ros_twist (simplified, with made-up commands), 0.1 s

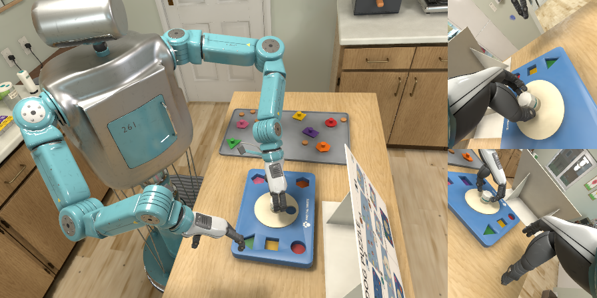R 542 -74 162, 0 0 -100, 70 71 0, 96, tips 15 -12 123, 21 106 124, 4 106 125. L 517 174 80, -1 0 -100, -87 50 1, 44, tips 15 -18 124, 24 -76 126, 6 -76 125. Base. Camera 931 -263 883, -60 41 -68, 66 74 -14

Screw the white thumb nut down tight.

right_twist: {linear: {x: 0.000, y: 0.000, z: 0.000}, angular: {x: 0.00, y: 0.00, z: 0.00}}
right_gripper: {position: 0.096}
right_thumb: {thumb_x: 0.000, thumb_y: 0.000, thumb_z: 0.000}
right_index: {index_x: 0.000, index_y: 0.000, index_z: 0.000}
right_middle: {middle_x: 0.000, middle_y: 0.000, middle_z: 0.000}
left_twist: {linear: {x: 0.000, y: 0.000, z: 0.000}, angular: {x: -0.07, y: -0.03, z: 1.90}}
left_gripper: {position: 0.044}
left_thumb: {thumb_x: 0.000, thumb_y: 0.000, thumb_z: 0.000}
left_index: {index_x: 0.000, index_y: 0.000, index_z: 0.000}
left_middle: {middle_x: 0.000, middle_y: 0.000, middle_z: 0.000}
cmd_vel: {linear: {x: 0.000, y: 0.000}, angular: {z: 0.00}}
